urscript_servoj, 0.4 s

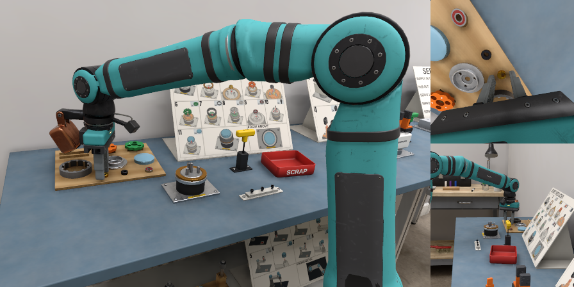R joints -30 7 101 0 72 -32, 629 330 873, 0 0 -100, -88 47 0, 31. Camera -116 491 1258, 77 -52 -37, -53 -84 8
servoj([-0.5255, 0.1230, 1.7598, 0.0003, 1.2550, -0.5539])
rq_move(182)

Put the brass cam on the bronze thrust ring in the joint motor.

servoj([-0.5263, 0.1249, 1.7595, -0.0007, 1.2565, -0.5521])
rq_move(254)
